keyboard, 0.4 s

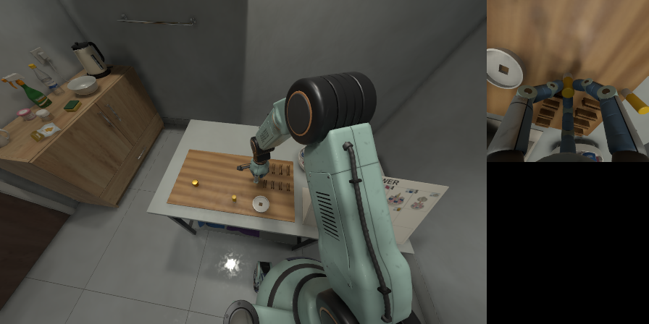R 71 716 393, 0 100 0, 27 0 96, 18, tips 0 -17 147, 15 9 147, -14 8 148. Base. Camera 1559, 0 83 56, 100 0 0

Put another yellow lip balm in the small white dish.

> x17 thumb 0 5 -3 index -6 -3 -5 middle 7 -4 -5
